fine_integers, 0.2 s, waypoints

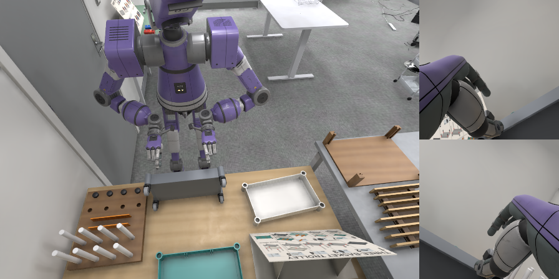R 340 -125 214, 74 0 -67, 67 -1 74, 29, tips 15 16 124, 15 77 125, 6 44 74, -10 40 66. L 341 95 214, 74 0 -67, -67 0 -74, 29, tips 14 -16 124, 15 -77 125, 6 -43 74, -10 -40 66. Base. Camera 851 45 989, -63 7 -77, 12 99 0
34019,-12522,21381,17334,17194,7658,2946,1503,1594,12422,1524,7695,12498,630,4385,7410,-1016,4041,6621,34063,9546,21429,-17228,17293,-7667,2866,1443,-1636,12442,1475,-7691,12533,646,-4312,7406,-986,-4043,6569,0,0,0

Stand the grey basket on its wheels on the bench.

32880,-12465,20035,16183,16019,8838,2931,1516,1599,12423,1527,7662,12498,632,4364,7370,-1018,4041,6629,32948,9525,20100,-16082,16123,-8896,2885,1460,-1640,12444,1481,-7727,12530,647,-4352,7339,-987,-4058,6557,4,-7,-1
